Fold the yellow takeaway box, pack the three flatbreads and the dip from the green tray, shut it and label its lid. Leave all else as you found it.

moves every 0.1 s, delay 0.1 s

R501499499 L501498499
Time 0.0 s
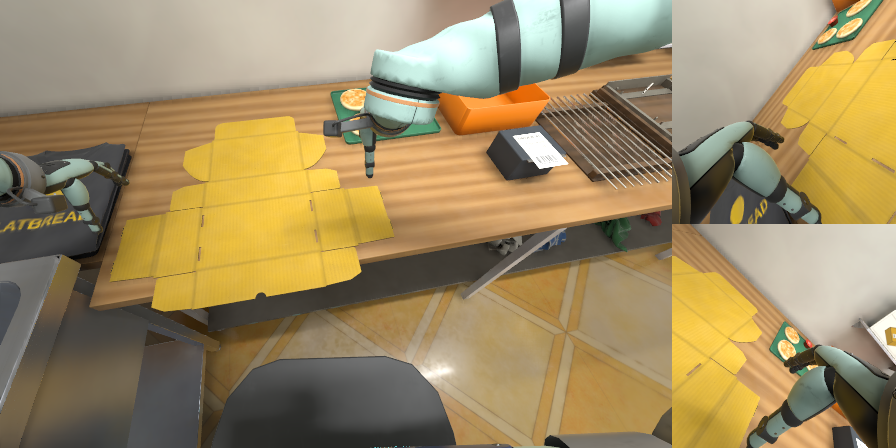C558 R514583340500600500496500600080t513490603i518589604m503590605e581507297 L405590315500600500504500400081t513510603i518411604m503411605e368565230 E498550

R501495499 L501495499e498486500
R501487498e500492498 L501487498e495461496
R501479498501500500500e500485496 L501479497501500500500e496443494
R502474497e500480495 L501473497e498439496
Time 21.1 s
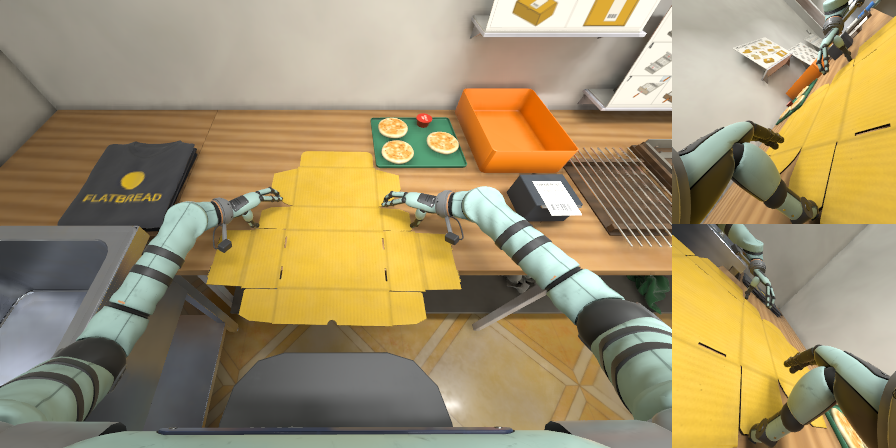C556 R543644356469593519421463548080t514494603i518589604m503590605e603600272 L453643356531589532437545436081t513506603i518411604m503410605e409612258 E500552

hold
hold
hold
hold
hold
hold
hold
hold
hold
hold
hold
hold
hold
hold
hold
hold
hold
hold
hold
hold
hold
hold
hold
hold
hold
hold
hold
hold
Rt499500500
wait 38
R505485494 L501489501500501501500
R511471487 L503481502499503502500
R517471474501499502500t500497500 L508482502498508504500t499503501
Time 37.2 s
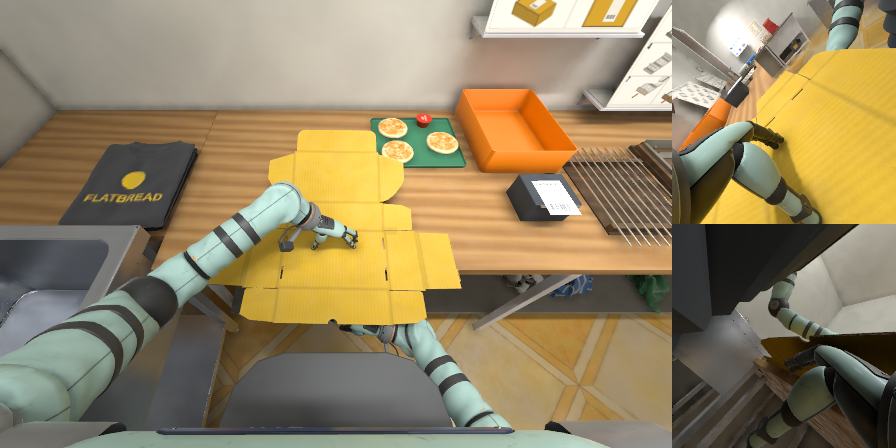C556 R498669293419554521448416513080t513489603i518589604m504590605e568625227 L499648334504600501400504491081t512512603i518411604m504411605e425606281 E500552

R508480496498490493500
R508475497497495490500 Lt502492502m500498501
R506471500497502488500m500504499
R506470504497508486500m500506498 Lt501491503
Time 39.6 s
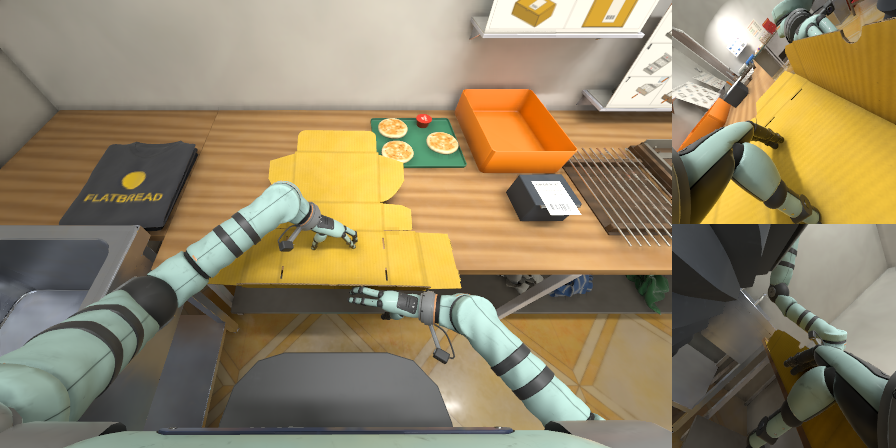C556 R524652294440578517425437522080t513490603i518589604m500588606e600614221 L499648334504600501400504492081t513511603i518411604m503410605e425605281 E500552

R547514494503495510500 Lm500501500
R530508498
R511503500500499502500
L499510499
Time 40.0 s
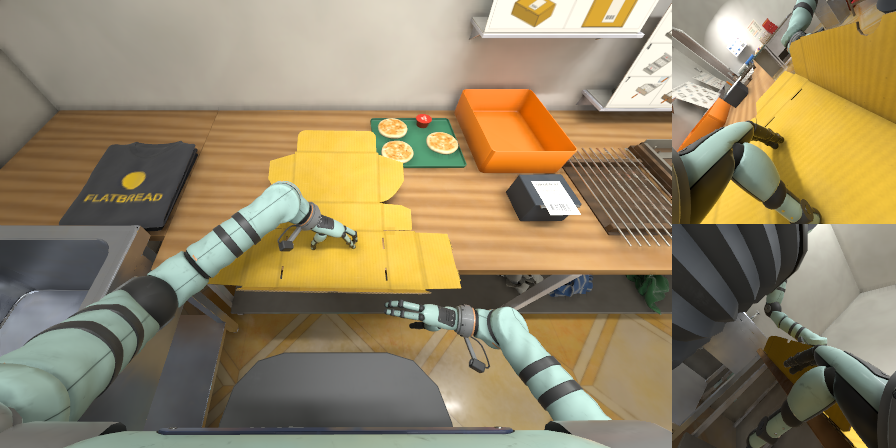C556 R539656291430570516432428516080t513489603i518589604m503589606e601613220 L498648334503600501400504492081t513512602i518411604m504410605e425605281 E500552

Lm499501501
hold
Lt501494502
Lm500502502
Lt501493502
hold
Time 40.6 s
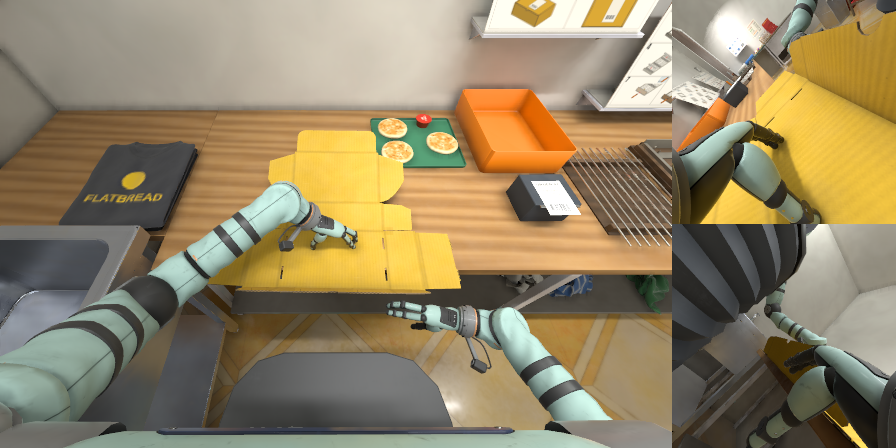C556 R539656291430569516433428516080t513489603i518589604m503589605e601613220 L499648334504600501400504492081t513513602i518411604m503410605e425605281 E500552

hold
hold
hold
hold
hold
Lt501494501
hold
Lm500502501
hold
hold
hold
hold
hold
Lm500503501
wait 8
Lm499504501
hold
hold
hold
Lm500504501
hold
hold
hold
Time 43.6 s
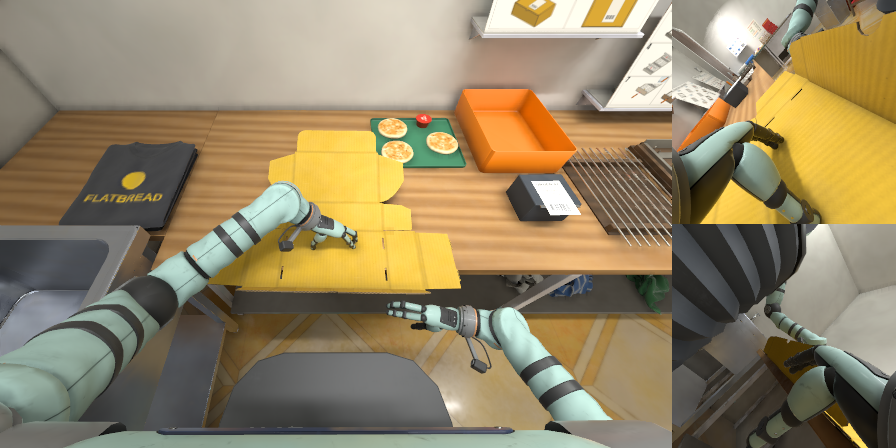C556 R539656291430569516433428516080t513489603i518589604m503589605e601613220 L498648334504600501400504492081t513512602i518411604m503410605e425605281 E500552

hold
hold
Lt501493501m500504502
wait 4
Lm500505502
Lt501493502
hold
R501499502
R511496505498506495500 Lt501492502m500505501
R524493509496514490500
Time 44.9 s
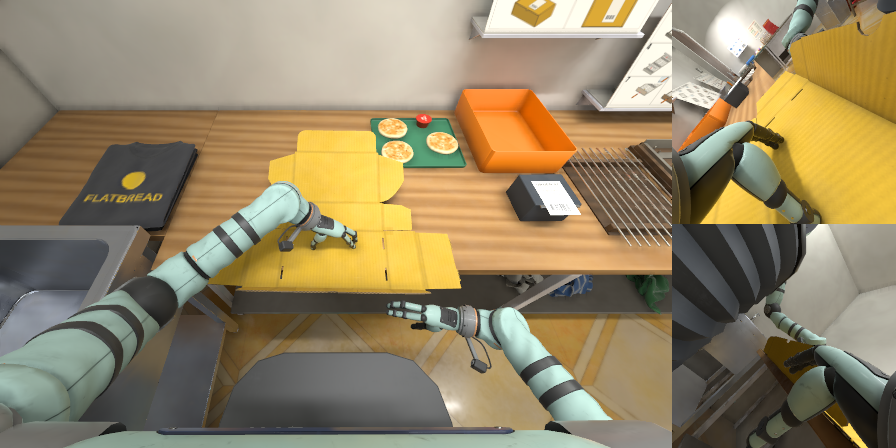C556 R540656292431570517432429517080t513489603i518589604m503589605e603612219 L499648334504600501400504492081t513513602i518411604m503410606e425605281 E500552

R528489513496513487500
R525485517495506484500
R517481523493498482500 Lt501492502
R509478528493492480500m500501500
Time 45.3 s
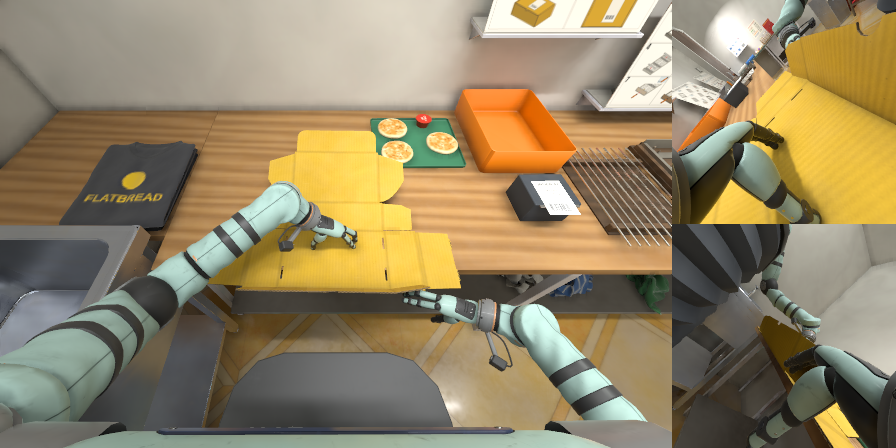C556 R551651298451585519421447531080t513489603i518589604m504589606e614603223 L498648334504600501400504492081t512512602i518411604m503410605e425605282 E500552

R500477530493488478500
R491477530493486477500
R483478528494487478500m499502499
R476481524495489479500m499502499
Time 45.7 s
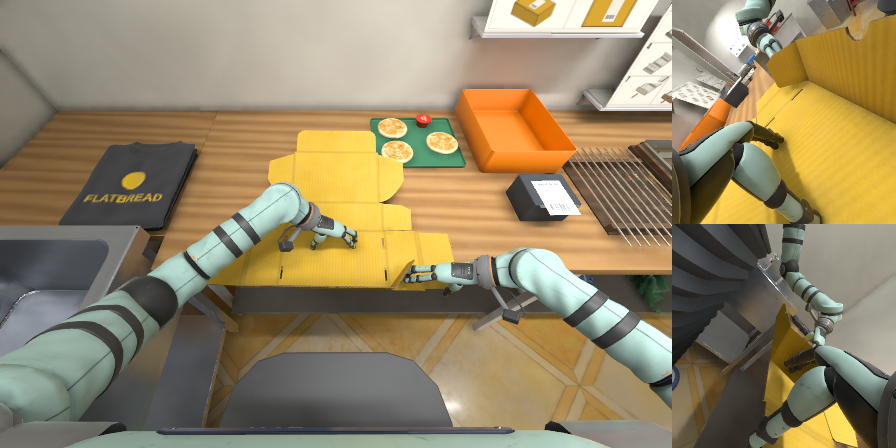C556 R551642309480598504404479519080t513489603i518589604m504589606e622591251 L498648334504600501400504492081t513513602i518411604m503411605e424605281 E500552

R471485514497493483500
R468488504498496488500m500502499
R467492493499498493500m500502499 Lm500504502
R470497486499499496500m501500500
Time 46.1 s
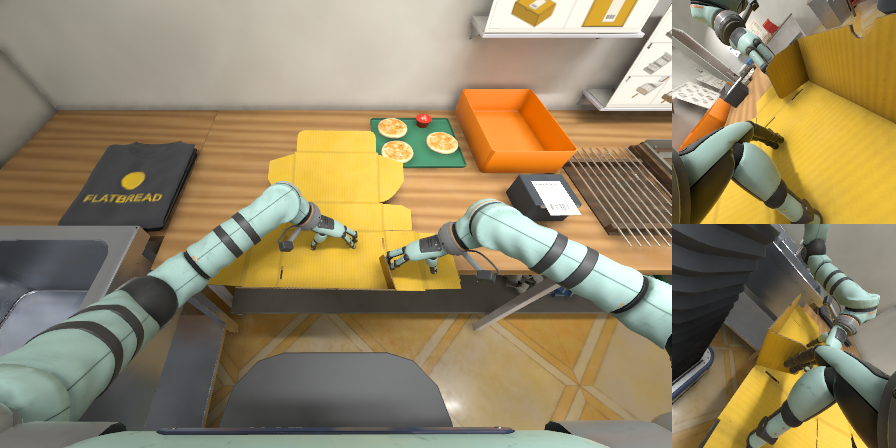C556 R539637313503600500400503509080t513489603i518588605m503590605e616589268 L499648334504600501400504492081t513513602i518411604m504411605e425605281 E500552

R478500485499500498500i500502499m500499500 Lt500492502
R487501488m500499501
R499497497500500501500
R509490507500500502500i501502499 Lt499492501m499504501
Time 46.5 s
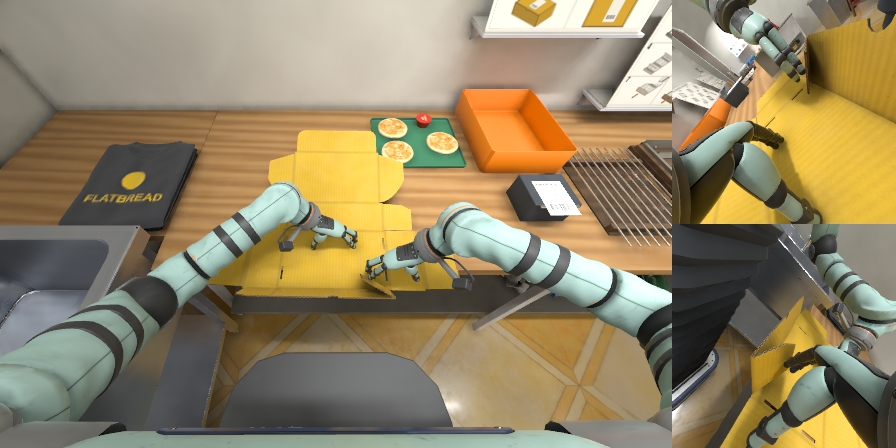C556 R531637308505600499401505509080t513489603i517588604m503590605e614591270 L499648334504600501400504492081t513513602i518411604m504410605e425605281 E500552

R509491509500501502500i501502500
R504496505 Lt499493501
hold
hold
